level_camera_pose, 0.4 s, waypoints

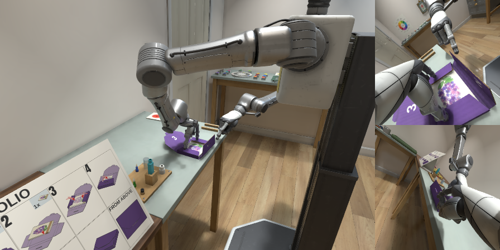R 193 565 1091, -28 94 -20, -76 -34 -55, 0, tips 27 86 102, 31 118 131, 5 43 70, -11 41 63. L 27 565 1038, 1 100 1, -48 1 -88, 65, tips 10 4 134, 16 -108 135, 7 -47 79, -11 -43 70. Base. Camera 1398, 0 41 91, 100 -1 0
R548641523472594480424466445000t500500500i500500500m500500500r500500500 L507641510501600501452501412065t500500500i500500500m500500500r500500500 B500500500

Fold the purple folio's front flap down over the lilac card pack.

R547641523t500499501m500500499 L507641510501600500452501412065t500499500i500501500
